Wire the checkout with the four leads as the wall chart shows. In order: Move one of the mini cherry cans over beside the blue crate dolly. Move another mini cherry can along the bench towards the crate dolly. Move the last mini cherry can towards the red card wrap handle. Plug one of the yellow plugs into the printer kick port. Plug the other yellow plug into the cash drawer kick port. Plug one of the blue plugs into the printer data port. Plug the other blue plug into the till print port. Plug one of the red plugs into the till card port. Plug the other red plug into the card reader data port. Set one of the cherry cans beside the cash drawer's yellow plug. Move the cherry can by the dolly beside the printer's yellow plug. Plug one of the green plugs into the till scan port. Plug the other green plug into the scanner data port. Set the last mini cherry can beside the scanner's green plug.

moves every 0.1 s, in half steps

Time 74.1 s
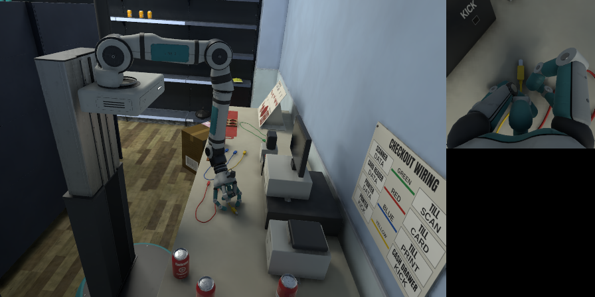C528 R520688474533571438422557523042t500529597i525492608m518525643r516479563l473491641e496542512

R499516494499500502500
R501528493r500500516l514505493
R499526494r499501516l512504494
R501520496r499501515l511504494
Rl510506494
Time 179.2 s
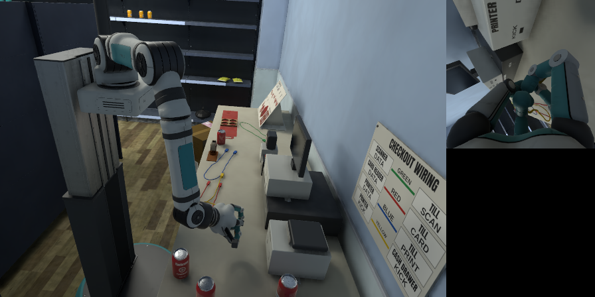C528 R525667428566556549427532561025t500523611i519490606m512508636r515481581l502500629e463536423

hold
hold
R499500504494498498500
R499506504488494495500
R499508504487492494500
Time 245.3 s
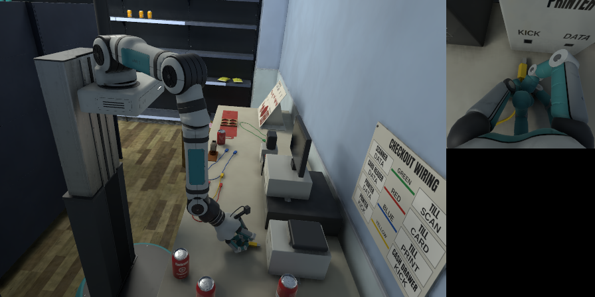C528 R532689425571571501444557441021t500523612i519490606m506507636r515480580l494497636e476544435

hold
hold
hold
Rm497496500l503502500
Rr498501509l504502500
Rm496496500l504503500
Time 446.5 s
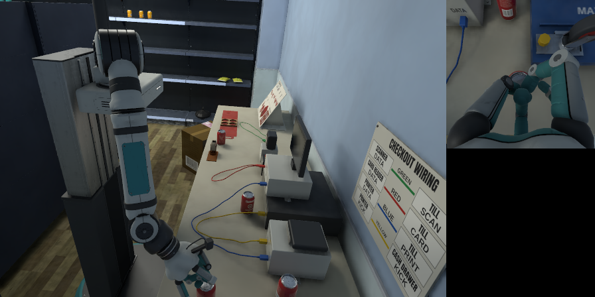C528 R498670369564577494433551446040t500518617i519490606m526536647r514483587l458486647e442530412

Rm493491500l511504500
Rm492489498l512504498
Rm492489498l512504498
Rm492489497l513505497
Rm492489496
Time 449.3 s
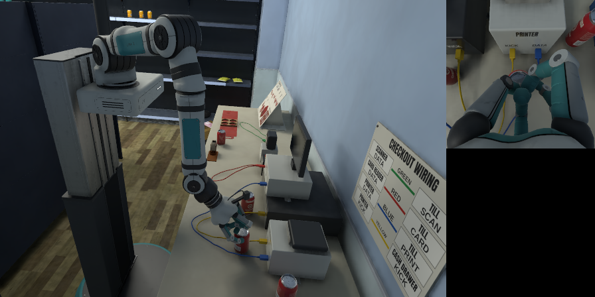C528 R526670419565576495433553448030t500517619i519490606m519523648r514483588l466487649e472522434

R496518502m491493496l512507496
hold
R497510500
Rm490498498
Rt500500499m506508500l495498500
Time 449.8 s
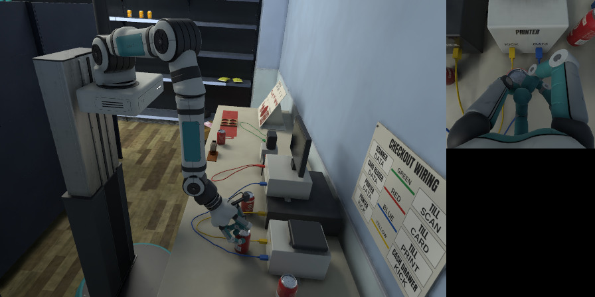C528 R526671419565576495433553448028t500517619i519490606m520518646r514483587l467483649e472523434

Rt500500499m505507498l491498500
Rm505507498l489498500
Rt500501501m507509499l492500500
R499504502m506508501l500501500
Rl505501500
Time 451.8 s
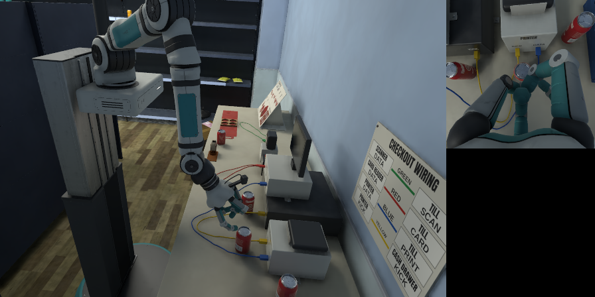C528 R521655423559581497427552455038t500516621i519490606m527533646r514483588l463485648e468505440

R522478536515516520500m498501500
R522480536512516520500l498501499
R522480536509516520500
R522480536505518519500
R522480536502518517500
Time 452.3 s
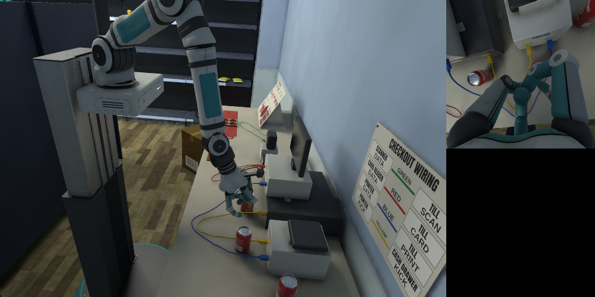C528 R527650432542591497413540472038t500516621i519490606m526534647r514483589l459487647e472497452

R519480537500520516500
R519480534496520515500
R517486527494516511500
R512490523496512507500
R506492521498510506500
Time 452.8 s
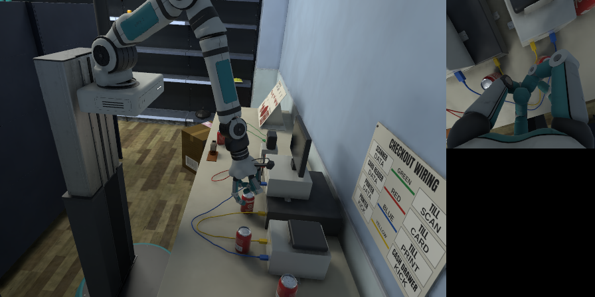C528 R532646439531594490406530485038t500516621i519490606m526534647r514483588l459487646e476493463

R508490519495510506500
R514488524491516505500
R519484531487520503500
R519482537483522499500
R519482537481524498500
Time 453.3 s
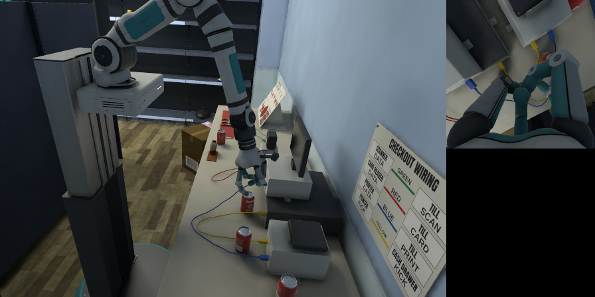C528 R537642447525594476403525498038t500516622i519490606m526534647r514482588l459487646e478492474

R519482537483524496500
R519482537482522493500
R519482537480522489500
R519484537481522485500
R518484535482520480500
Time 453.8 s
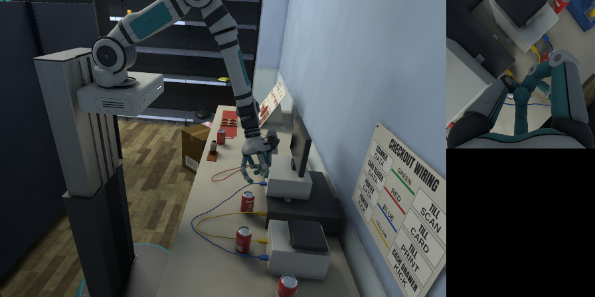C528 R543638456525586455407534514038t500516621i519490606m526534647r514483589l459487646e481493488

R517484532482518478500
R516484531483516476500
R516486528485514477500
R511488522490510481500
R505492512496506486500
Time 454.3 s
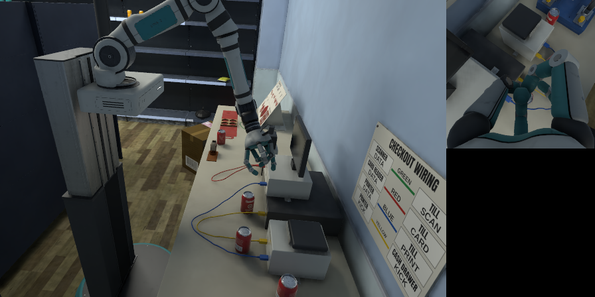C528 R547634464533573441417553519038t500516621i519490606m526534647r514483589l459487646e483496499

R502496504498504493500
R498498499
hold
hold
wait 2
R495500496
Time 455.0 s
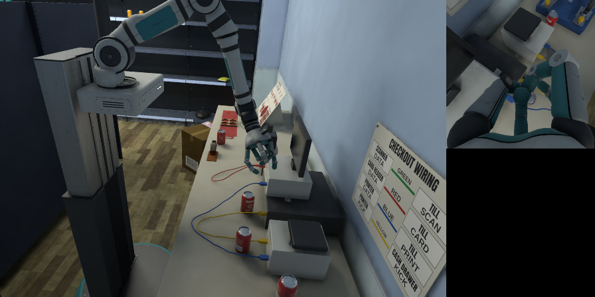C528 R548633465535571438420557520038t500516621i519490606m526534647r514483589l459487646e484496500

R495500493
hold
hold
hold
B500501500
B500504500
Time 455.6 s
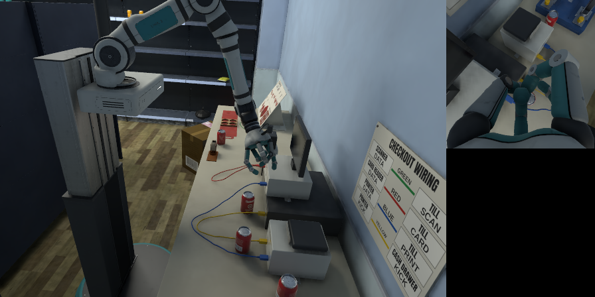C528 R548633465534571439420557520038t500516621i519490606m526534647r514483589l459487646e484496500

B499510500
B499517500
B499523500
B499529500
B498535500
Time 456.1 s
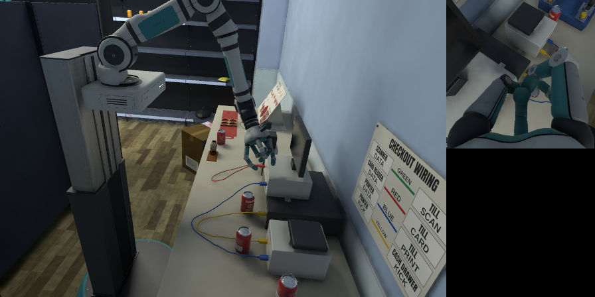C528 R548633474535571439420557520038t500516622i519490606m526534647r514482588l459487646e484496510

B498540500
B497544501
B497548501
B497552500
B498555500
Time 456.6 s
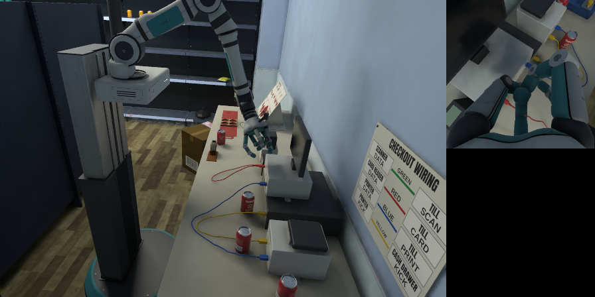C528 R549633499535571439420557520038t500516621i519490606m526534647r514483589l459487646e485496534

B497558500
B497561501
B497563501
B497564501
B496564500
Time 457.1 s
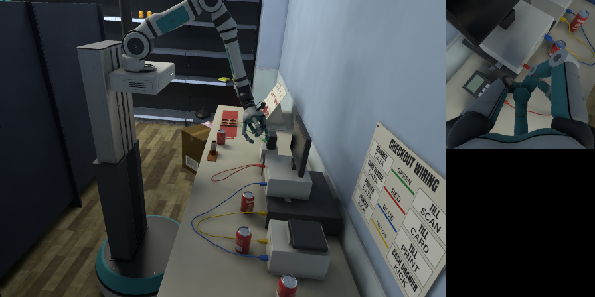C528 R551633533535571439420557520038t500516621i519490606m526534647r513483589l459487646e486496568

B496564500
B497563500
R497498497 B497562501
B497561501
B497559500
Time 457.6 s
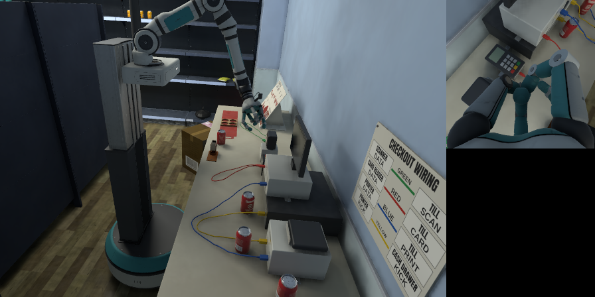C528 R552633568535571439420557520038t500515622i519490606m526534647r514482588l459487646e487496602

B497555500
B497551500
B498548500
B498544500
B498538501
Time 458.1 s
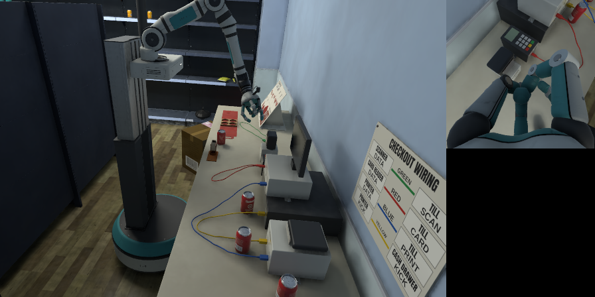C528 R553633595535571439420557520038t500516622i519490606m526534647r514483589l459487646e488496630

B498533501
B499528500
B499522500
B499516500
B499510500
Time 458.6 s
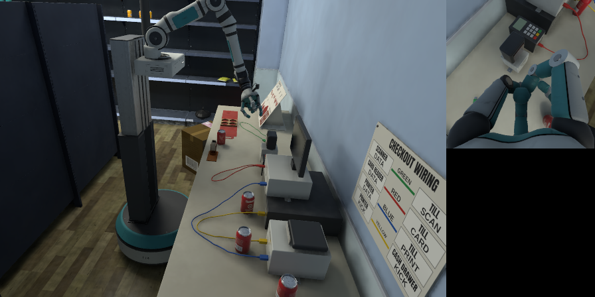C528 R553633610535571439420557520038t500516621i519490606m526534647r513483589l459487646e489496644

hold
hold
hold
R504514517499500502500r499500502
R514534537497498503500
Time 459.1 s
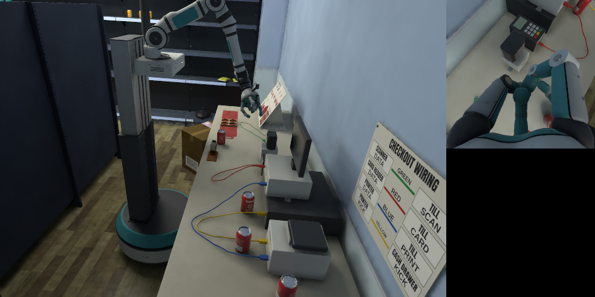C528 R553635611535571439420556520038t500516621i519490606m526534647r513483589l459487646e489497646

R521550553
R526558560499498502500
R526564566497498503500
R526566566r499500502
R526566566r499500502
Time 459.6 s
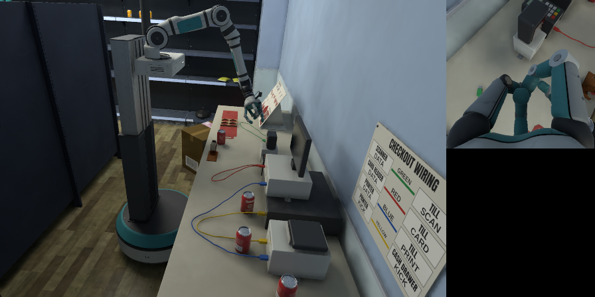C528 R561651628533570437418554517038t500516622i519490606m526534647r513482587l459487646e496515657

R528564567r499500502
R528564567
R528564567503500497500
R526566566504500495500
R526564560504502495500
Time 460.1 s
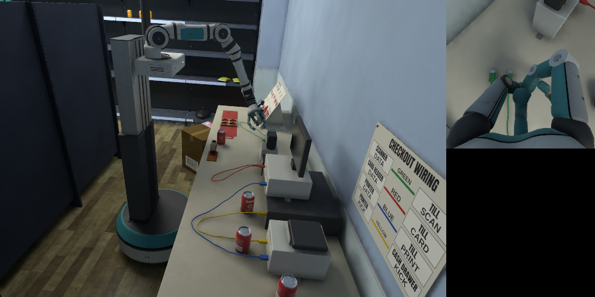C528 R569669647534570438419555518038t500516621i519490606m526534647r513483588l459487646e497538668

R524564540504502495500
R520562519504500495500
R513548500r499500502
R508532491
R503516490
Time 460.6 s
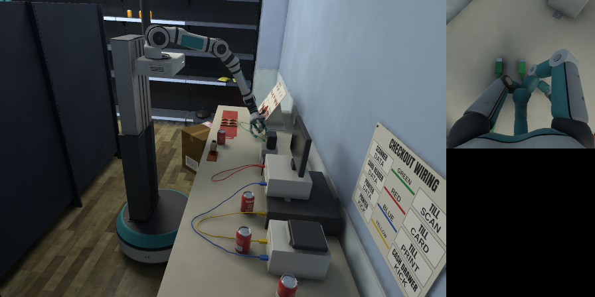C528 R574683652535571439420557520037t500516621i519490606m526534647r513483588l459487646e496557669

hold
hold
hold
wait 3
R500496500
hold
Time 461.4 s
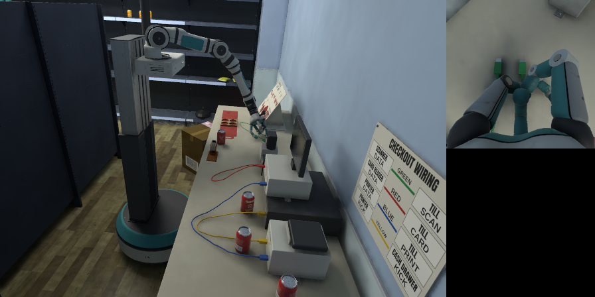C528 R574685652535571439420557520037t500516621i519490606m526534647r513483588l459487646e496558669

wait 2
Rm499500500l501500500
hold
Rm499499500r500500502l502501500
hold
Rm499498500
Rl502501500
hold
Rm499498500
Rl502501500
Rm499499500
Rm499499500
Rm499499500l502500499
R497498497
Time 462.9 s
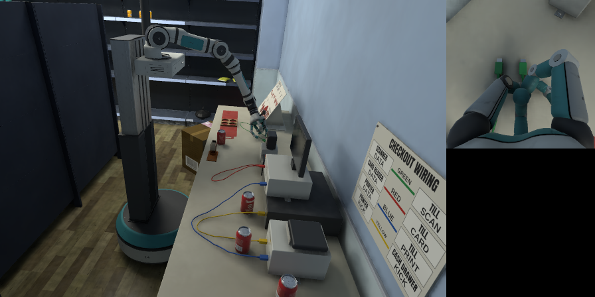C528 R575685652535571439420557520035t500516621i519490606m523531646r513483587l464489646e496558669

R499500489500502500500m499499499
R502502481500504500500m499499499l502501499
R504504480m499499499
R503506487m499499499
R499504492m499499499l502501499
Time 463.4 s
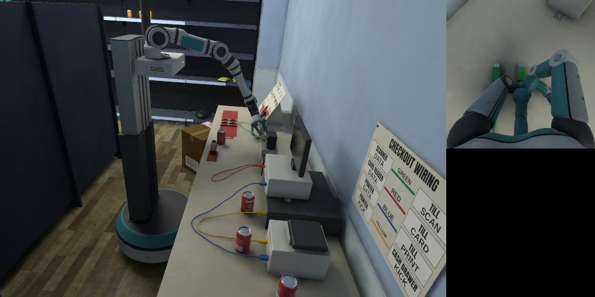C528 R576686649534571438421557521033t500516621i519490606m521529645r513483587l467489645e496560667

R498500496m499499499
Rm499498499
Rl502500499
R498500499m490486493r499501506l517505492
R498516496500502497500m490486492
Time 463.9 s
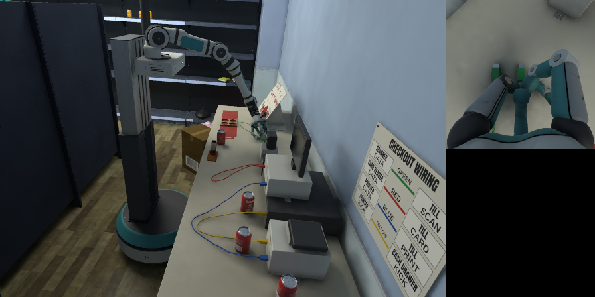C528 R576687648534571438421557521030t500516621i519490606m518525643r513483587l472491642e496561667

R499530494m490486492l516505492
R498526496m491488492r499500505l513505493
R500512497m492490493l512504493
R498506499m491492493l511505493
Rm490493493l511505492
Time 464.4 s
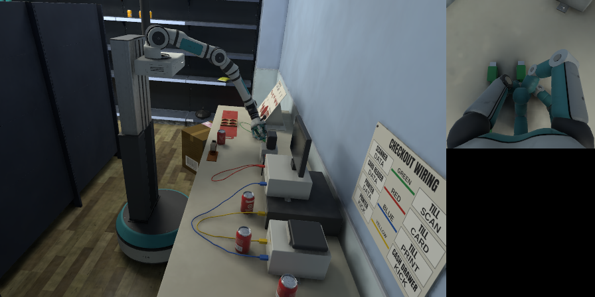C528 R576691648534570438421558522016t500516620i519490606m507507633r513482588l493497632e494568666

Rm489493492l511506492
hold
hold
R497498497
R494492498502498501500
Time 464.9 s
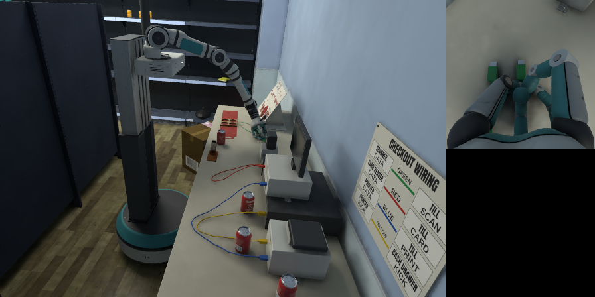C528 R576691648534571438421557522016t500516621i519490606m507507634r513482589l493497633e494567666

R496482499
R496472502
R495464503
R495456503
R495456503
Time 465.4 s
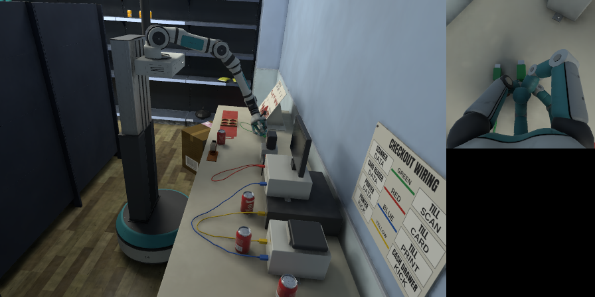C528 R575683649534571439421557522016t500516621i519490606m507507634r513482589l493498633e496557667

R495464503
R496478502
hold
hold
hold
R486488483493494499500
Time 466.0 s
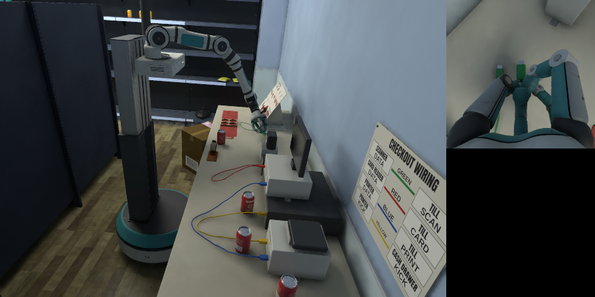C528 R575680649534571438421557522016t500516621i519490606m507507634r514482588l493498633e497552668

R471478466487488500500
R460470451484484500500
R455466442483482499500
R453464438486482499500
R453464438490482500500
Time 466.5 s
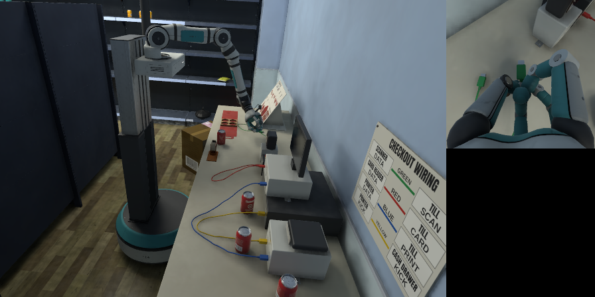C528 R567673638543563435419559504016t500516621i519490606m507507634r513482589l493498633e498539665

R453464438493482499500
R453466438496482499500
R453466438500484500500
R453466435503486500500
R455466432504488501500
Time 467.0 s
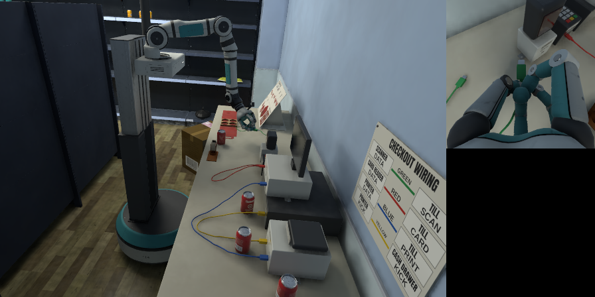C528 R553663620554561442420559488016t500516621i519490606m507507634r513482589l493498633e499525653

R456468430507490501500
R459470427510490500500
R460472423510490500500
R461474419510492500500
R462476417510494500500
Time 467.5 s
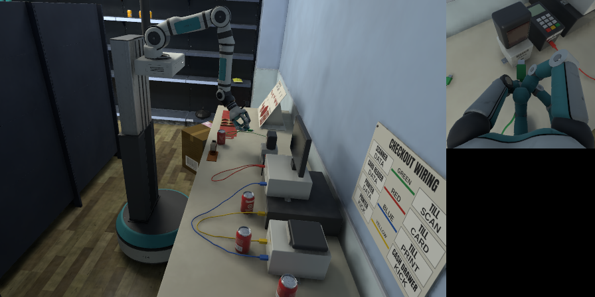C528 R543655601559566453421560486016t500516621i519490606m507507634r513482589l493498633e497513631

R465478414510492500500
R466480410508492499500
R465482407507492498500
R468482406504492498500
R470482408504490498500
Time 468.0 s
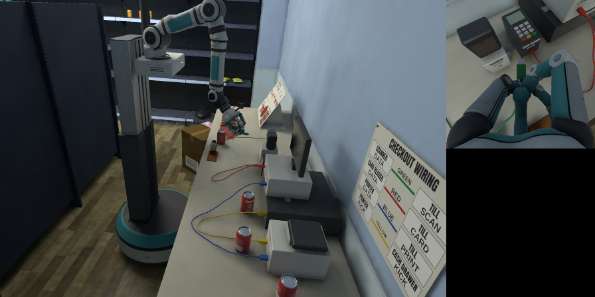C528 R534650577562569462423561484016t500516621i519490606m507507634r514482588l493498633e487506604

R470482408503490497500
R468484406500488497500
R470484408498488496500
R470484408494486501500
R471484409489486504500
